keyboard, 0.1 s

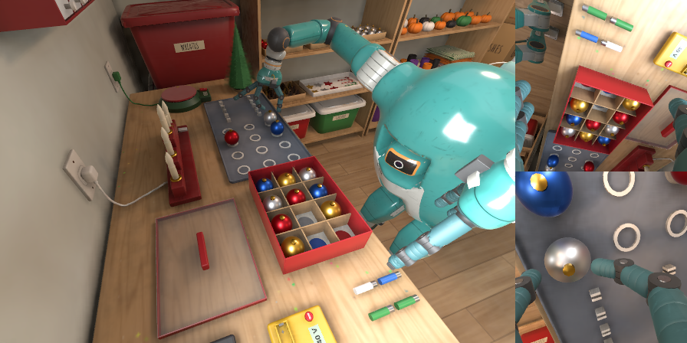R 4 453 840, -24 97 -6, -96 -24 -15, 103, tips 0 -67 145, 12 -1 140, -12 107 125. L 237 313 194, -16 97 21, -80 -1 -60, 126, tips 0 75 145, 12 -74 147, -12 -74 147. Base. Camera 534, -2 69 72, 100 4 0

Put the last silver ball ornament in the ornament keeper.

R> d1 f6 x1
